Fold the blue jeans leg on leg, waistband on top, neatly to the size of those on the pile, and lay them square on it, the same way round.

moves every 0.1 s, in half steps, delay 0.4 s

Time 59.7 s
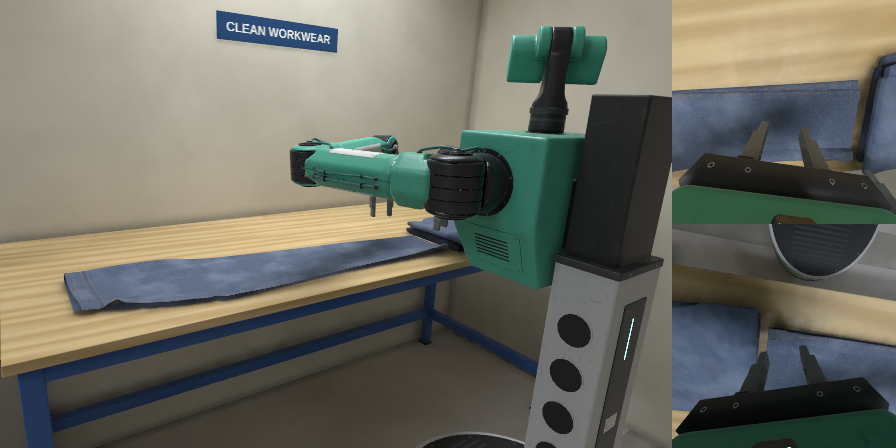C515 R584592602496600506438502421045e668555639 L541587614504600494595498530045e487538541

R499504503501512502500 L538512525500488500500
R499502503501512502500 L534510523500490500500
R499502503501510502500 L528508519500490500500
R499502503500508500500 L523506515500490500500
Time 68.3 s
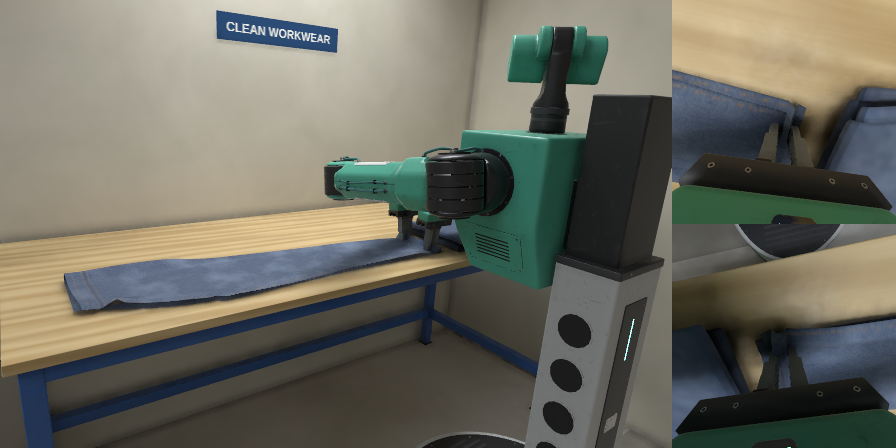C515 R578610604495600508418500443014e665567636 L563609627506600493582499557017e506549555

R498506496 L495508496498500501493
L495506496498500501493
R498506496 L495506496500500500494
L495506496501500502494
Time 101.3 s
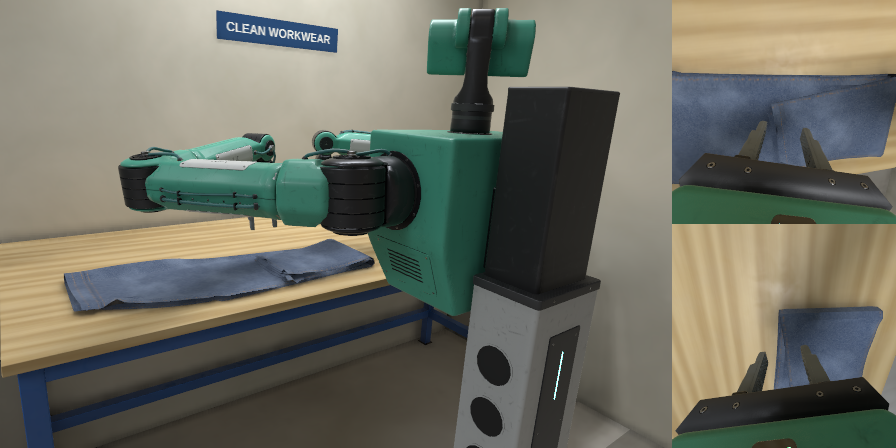C515 R492584598500600499572499430049e585534603 L455585558508599507595490530050e413540468

R484500522493472495500 L531498516505508497500
R483502515493472495500 L529498517505506497500
R482500514493474495500 L526500516504506498500e510500520
R484500513493476495500 L523500513504506498500e509500518
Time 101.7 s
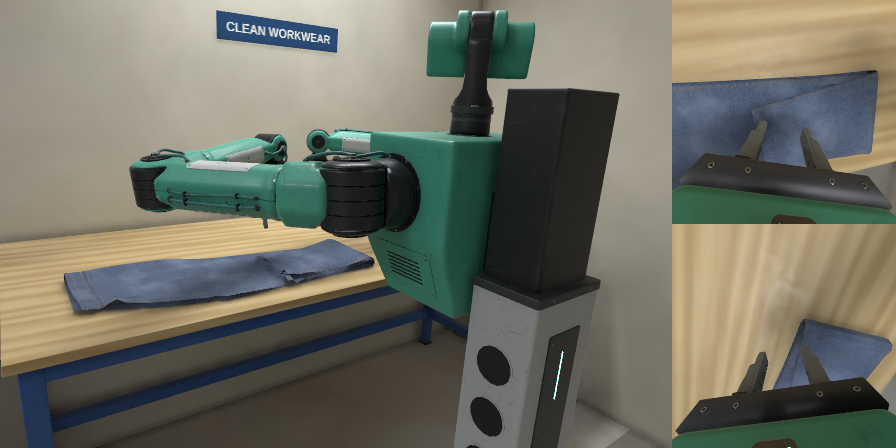C515 R488584608501600499587498451049e580533602 L463585563510599510597488523050e416541475

R484500508493478495500 L523500513504506500500e508504516
R486504507494480497500 L522500511504506500500e508508516
R485498506495480496500 L519496510504506498500e507504514
R488500502495482496500 L517498507504504498500e506504512
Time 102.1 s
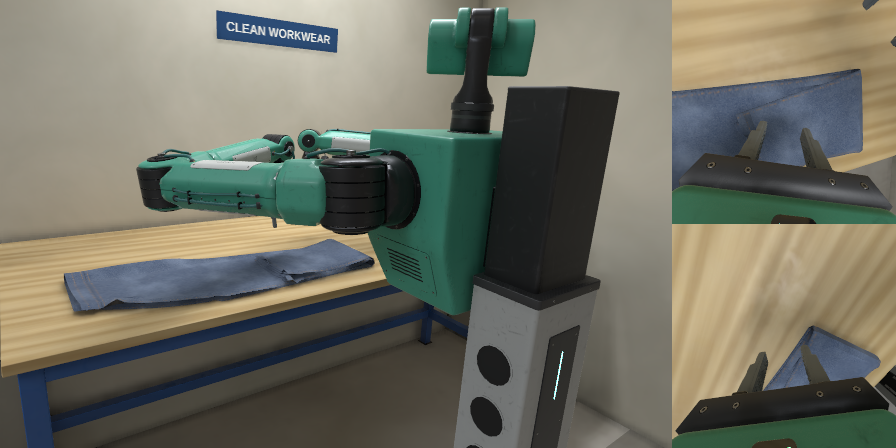C515 R483584612506600493595492470049e573533599 L469585567512598512597486518050e417542478

R488500502496484497500 L515498508504504498500e506502511
R490500503496486497500 L514500506
R493498499496488497500 L513500507502504499500
R492500497496490497500 L512500505
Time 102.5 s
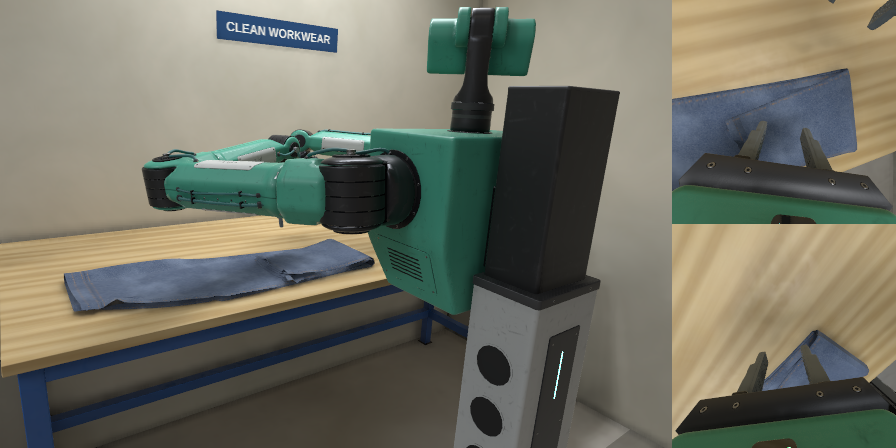C515 R480585614512599489598487486049e565533596 L473585569513598515598485514050e419542481

R492500497499490498500 L511498503502502499500
R495500498499490498500 L508498503502502499500
R495498498497492499500 L508498503
R496498497497494499500 L508498503503502501500
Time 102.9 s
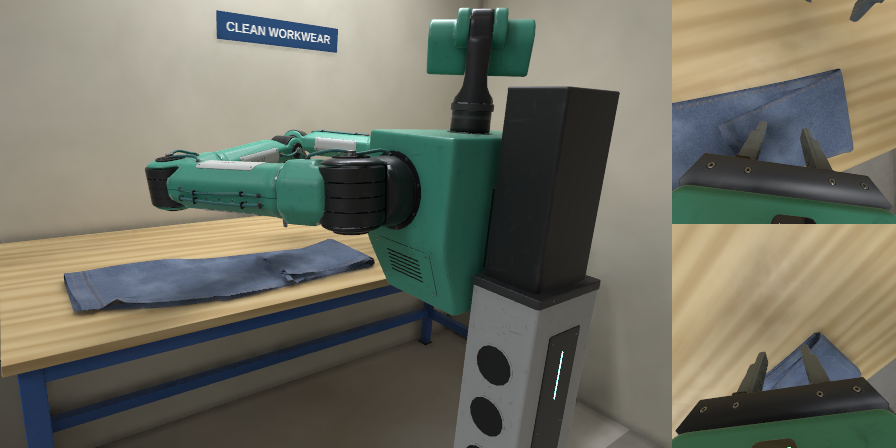C515 R477585614515598487599485497049e559533592 L475585571515598516598483511050e420543483

R496500497499494498500 L508498503
R496500497499494498500 L505498502500502500500
R498498496499496498500 L505498502
R501498497
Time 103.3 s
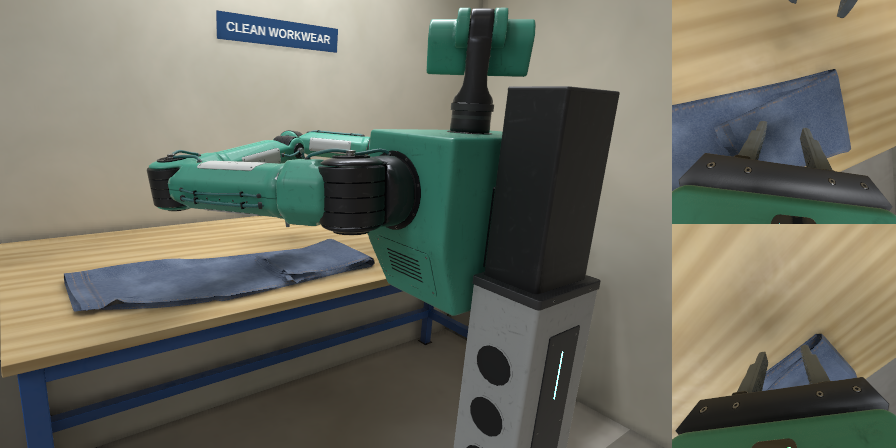C515 R476585614517598486599483504049e554534590 L477585572515597517598483509050e420543484

hold
hold
B501503503
B503511513
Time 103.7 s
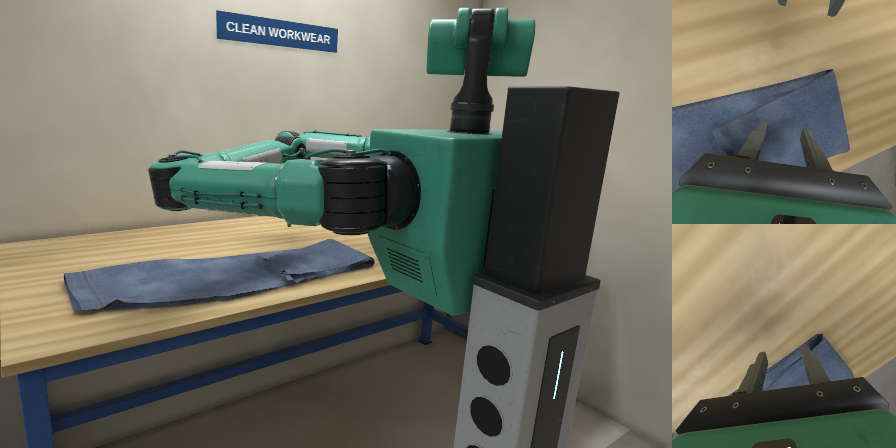C515 R474586614519597486598482508049e551534588 L478585573516597517598483508050e421543485

L499500498502500499500 B507523525
L493500495 B510534538
B513544549
B515552558
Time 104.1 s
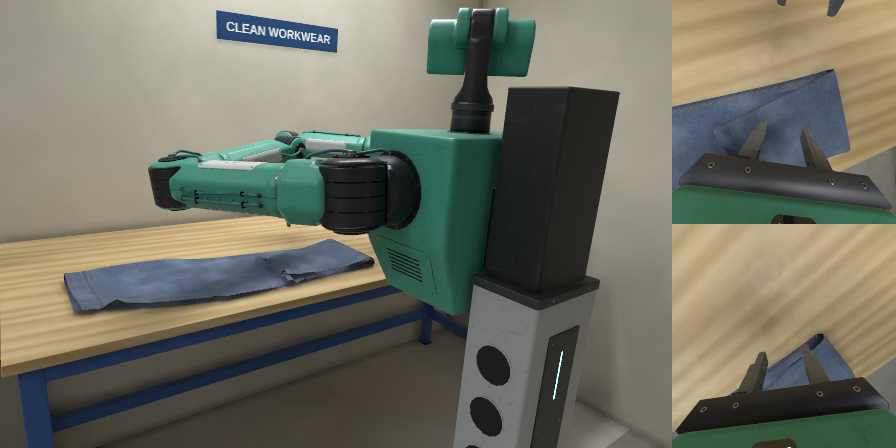C515 R473586613519597486598482508049e550534587 L477585572515597517598483509050e420543484

B516558564
B516561569
B517561571
B516559567
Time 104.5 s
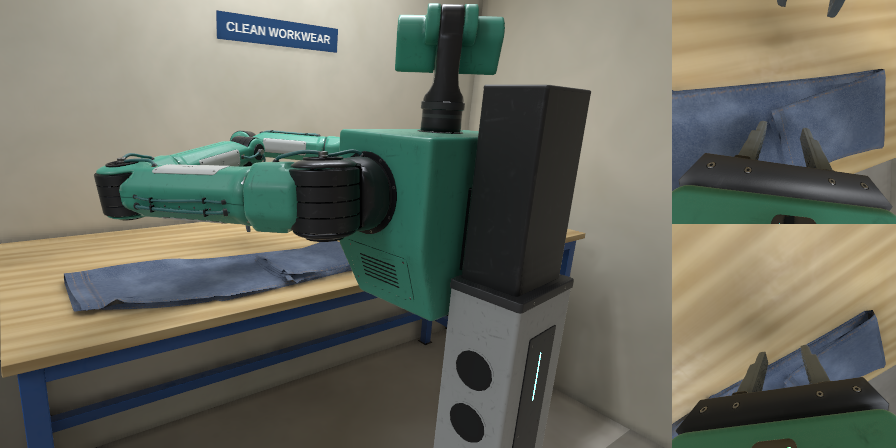C515 R437586594521597488596482521049e522534579 L446586554513597519596483521050e404543462

B512555563
B508548558
B505537551
B505527536
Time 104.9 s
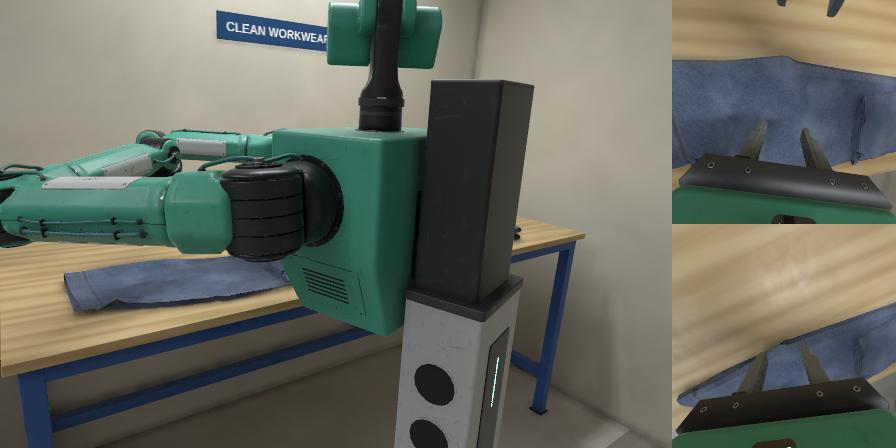C515 R387585555522597493590482539049e475533560 L404585517509597522590483540050e381543420

B505516521
hold
hold
hold
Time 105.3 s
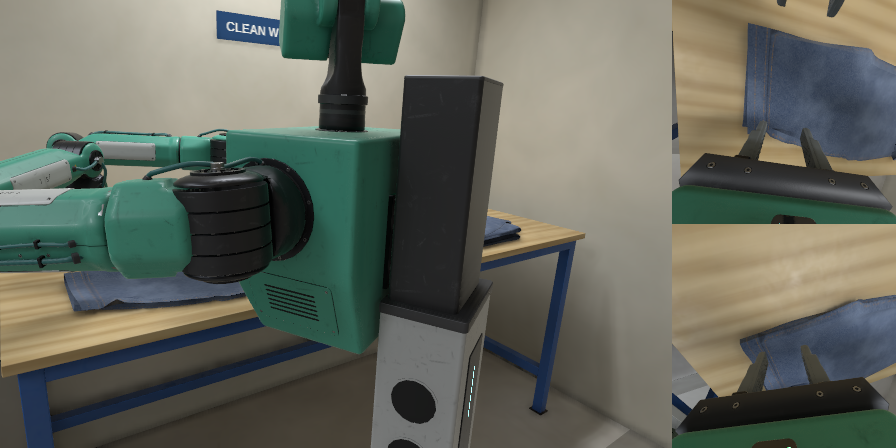C515 R356585517524597497583481553049e438534533 L378585482506597523583482553050e370543381

hold
hold
hold
hold
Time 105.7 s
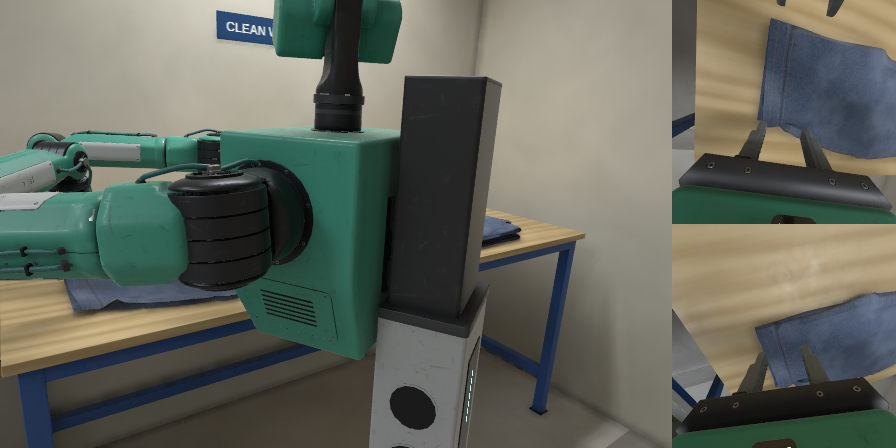C515 R352586514523597497582482555049e432534526 L376585479505597523582483555050e369544373

hold
R500506500 L498506501
R499510494 L495510496
R499516489499498503500 L495518494499500503500
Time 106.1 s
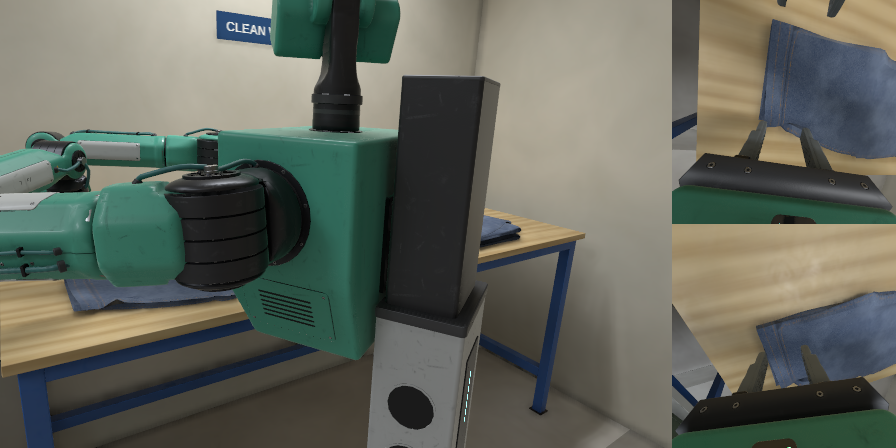C515 R352585512523597497582482555049e431534527 L375585478505597523582483555050e368543373

R499522489497498504500 L492524493497500504500
R497532490497500504500 L491532496497498504500
R497542490496500505500 L487540496497498504500
R497546490497498506500 L488548495497500504500
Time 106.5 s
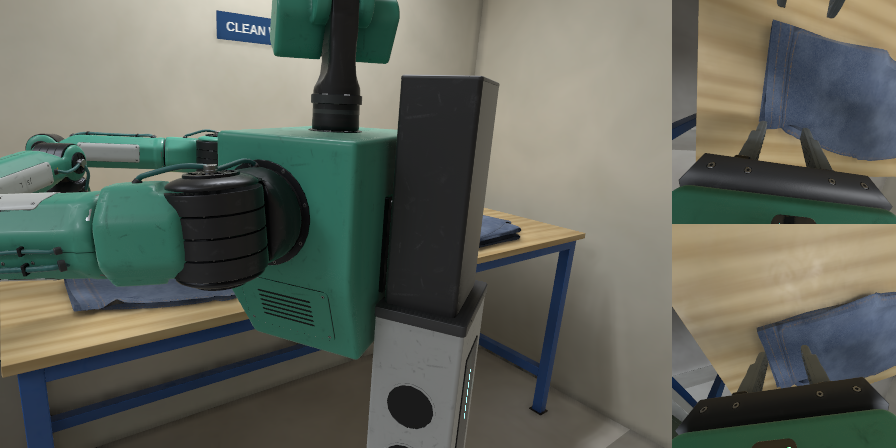C515 R352587513523597497582482555049e431534526 L374586479505597523582483555050e368544373

R498548492497498506500 L495552496496500505500
R499548494 L498550496
R503546496 L499544498
R503536496 L500536496
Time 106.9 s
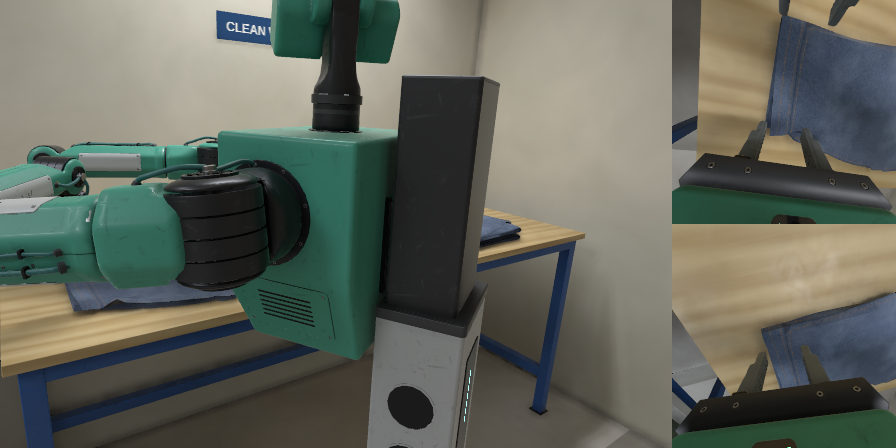C515 R351594511520598494582487556049e432538527 L372594478502598521582486556050e369546374

R501528497 L501528497
R501520497 L501520497
R501512497 L501514497
R502506499
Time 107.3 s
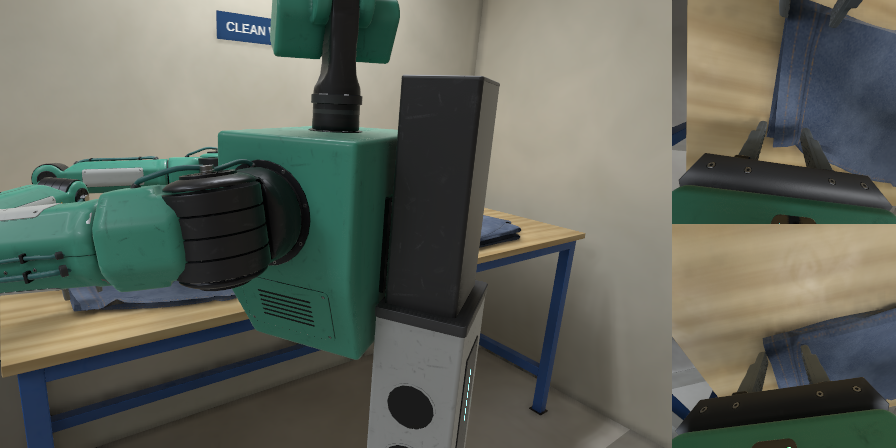C515 R350604510518598493582489557049e432544528 L371604478501598519582489556050e369551374

hold
hold
hold
hold
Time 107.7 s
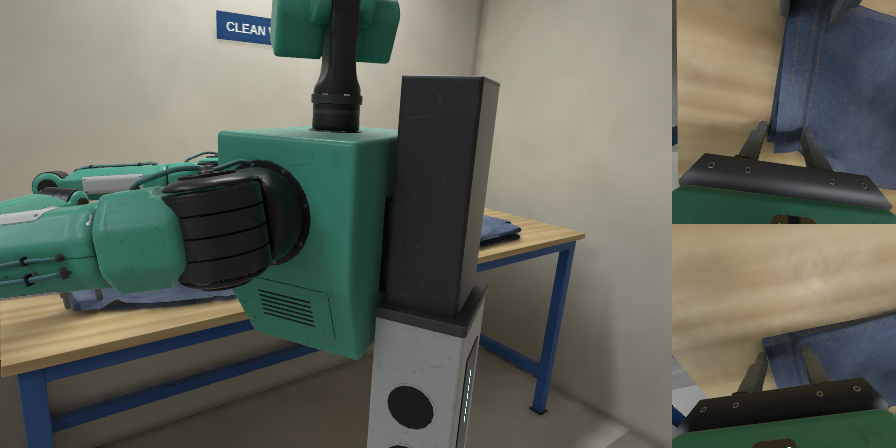C515 R350608510518598493582489557049e432547527 L371608478501598519582489556050e370553374

L501502497
R502502495 L500504496
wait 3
R501502497
R501506497 L502504499
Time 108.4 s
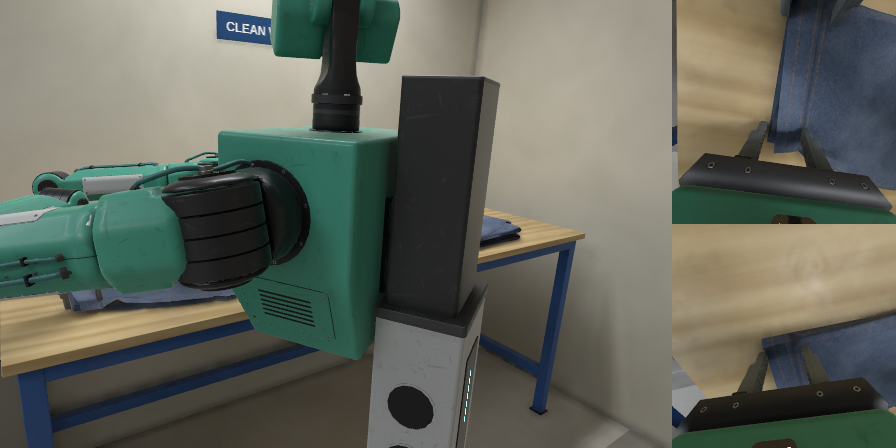C515 R350608510518598493582489556049e432547527 L371608477501598519582489556050e370553374

R503508496 L502508499
R504508498 L500508500
R504506498 L500508500
R504508498 L502508499
hold
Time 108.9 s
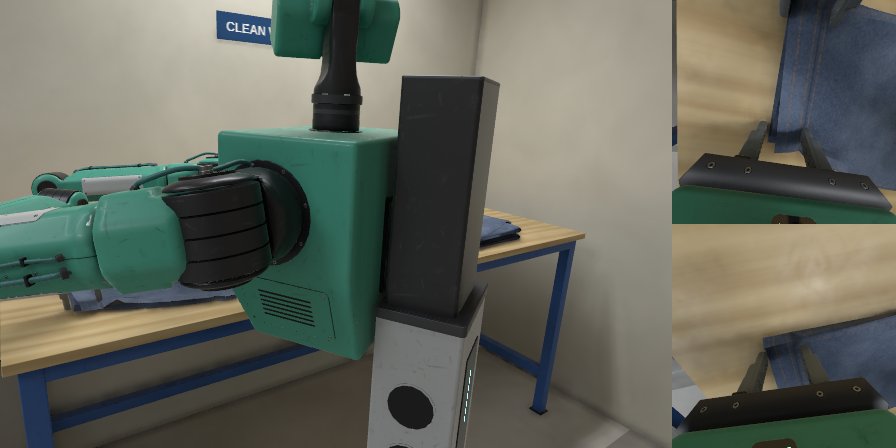C515 R350609510518598493582489557049e432547526 L371608477501598519582489556050e370553374

R504506498
L502506499
L502508499
hold
